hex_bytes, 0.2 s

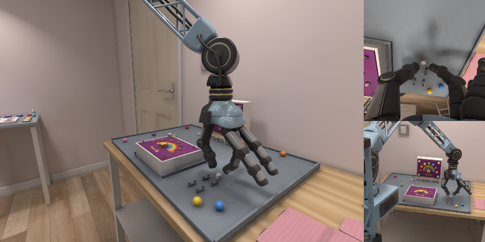R 103 218 438, 2 100 -2, 69 -3 -73, 22, tips 0 -24 176, 30 124 157, 0 22 178, -30 125 157. Camera 280, 0 22 98, 100 1 0

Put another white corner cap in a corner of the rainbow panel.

7FF7EE8298008007FFDB7800800800800800800800800800800800800
